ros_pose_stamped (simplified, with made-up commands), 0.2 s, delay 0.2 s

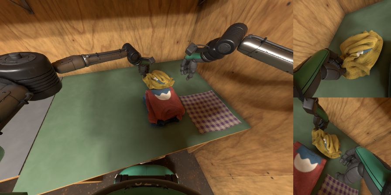R 531 -194 991, 0 1 -100, 98 22 0, 29, tips 15 25 124, 21 69 125, 4 69 125, -12 70 122, -28 71 110. L 664 11 887, -1 0 -100, -89 45 1, 0, tips 16 -47 123, 21 -62 125, 3 -54 127, -13 -52 122, -28 -54 109. Base. Head 0 43. Camera 136 0 1291, 64 0 -77, 0 -100 0
right_pose: {position: {x: 0.5315, y: -0.1942, z: 0.9911}, orientation: {x: -0.624, y: -0.782, z: -0.002, w: 0.003}}
right_gripper: {position: 0.0290}
right_thumb: {thumb_x: 0.0148, thumb_y: 0.0248, thumb_z: 0.1243}
right_index: {index_x: 0.0209, index_y: 0.0690, index_z: 0.1253}
right_middle: {middle_x: 0.0042, middle_y: 0.0687, middle_z: 0.1253}
right_ring: {ring_x: -0.0124, ring_y: 0.0696, ring_z: 0.1217}
right_little: {little_x: -0.0277, little_y: 0.0715, little_z: 0.1096}
left_pose: {position: {x: 0.6636, y: 0.0115, z: 0.8874}, orientation: {x: 0.523, y: -0.853, z: -0.001, w: 0.004}}
left_gripper: {position: 0.0000}
left_thumb: {thumb_x: 0.0164, thumb_y: -0.0468, thumb_z: 0.1233}
left_index: {index_x: 0.0210, index_y: -0.0625, index_z: 0.1247}
left_middle: {middle_x: 0.0034, middle_y: -0.0543, middle_z: 0.1273}
left_ring: {ring_x: -0.0128, ring_y: -0.0520, ring_z: 0.1219}
left_little: {little_x: -0.0277, little_y: -0.0539, little_z: 0.1094}
base: {forward: 0.0000, left: 0.0000, turn_left: 0.000}
head: {pan: -0.001, tilt: 0.749}

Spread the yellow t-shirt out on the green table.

right_pose: {position: {x: 0.5313, y: -0.1941, z: 0.9906}, orientation: {x: -0.624, y: -0.782, z: -0.001, w: 0.003}}
right_gripper: {position: 0.0289}
right_thumb: {thumb_x: 0.0150, thumb_y: 0.0240, thumb_z: 0.1242}
right_index: {index_x: 0.0213, index_y: 0.0695, index_z: 0.1256}
right_middle: {middle_x: 0.0041, middle_y: 0.0690, middle_z: 0.1252}
right_ring: {ring_x: -0.0129, ring_y: 0.0691, ring_z: 0.1220}
right_little: {little_x: -0.0275, little_y: 0.0708, little_z: 0.1096}
left_pose: {position: {x: 0.6623, y: 0.0300, z: 0.8982}, orientation: {x: 0.534, y: -0.846, z: -0.001, w: 0.004}}
left_thumb: {thumb_x: 0.0189, thumb_y: -0.0743, thumb_z: 0.1083}
left_index: {index_x: 0.0198, index_y: -0.0477, index_z: 0.1196}
left_middle: {middle_x: 0.0048, middle_y: -0.0411, middle_z: 0.1207}
left_ring: {ring_x: -0.0128, ring_y: -0.0521, ring_z: 0.1219}
left_little: {little_x: -0.0278, little_y: -0.0539, little_z: 0.1094}
base: {forward: 0.0001, left: 0.0000, turn_left: 0.000}
head: {pan: -0.003, tilt: 0.750}
